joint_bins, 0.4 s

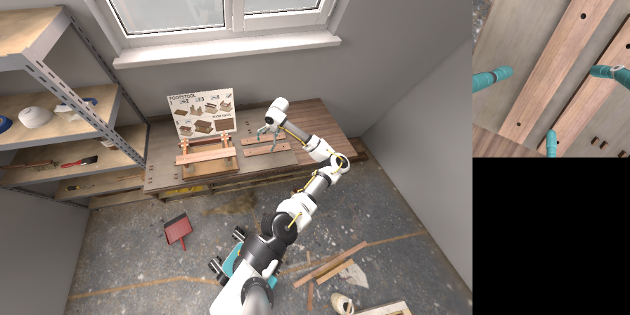R joints 113 103 -92 108 91 -104 45, 364 -655 103, 0 0 -100, 78 -63 0, 115, tips 0 -64 199, 56 32 200, -56 32 199. Torso joints 243. Base. Head -50 60. Camera 139 -63 949, 32 -38 -87, -77 -64 0

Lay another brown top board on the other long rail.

121 131 120 129 124 143 127 167 128 128 128 128 128 128 128 128 128 128 128 128 128 128 128
